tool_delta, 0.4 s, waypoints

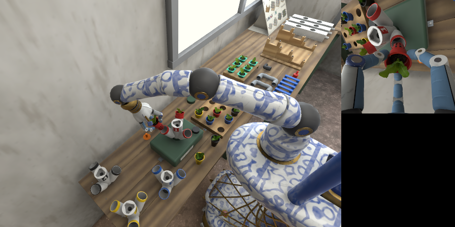R -96 731 558, 43 89 15, -90 44 -1, 39, tips 0 -27 146, 23 13 146, -26 15 146. Base. Camera 980, -2 77 64, 100 3 0

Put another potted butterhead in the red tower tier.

R502502549500501501485t500508498i490494496m511494496 B500500500
